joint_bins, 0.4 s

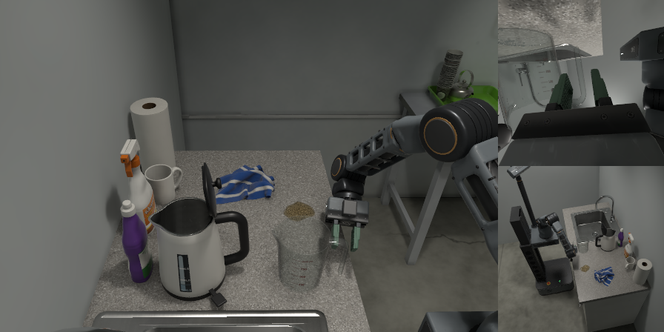R joints 63 46 96 32 91 20, 313 -272 91, 16 85 -51, -99 16 -4, 34. Torso joints 584. Camera 546 368 784, -1 -81 -59, -100 1 0

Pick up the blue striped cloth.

121 122 105 70 108 91 91 128
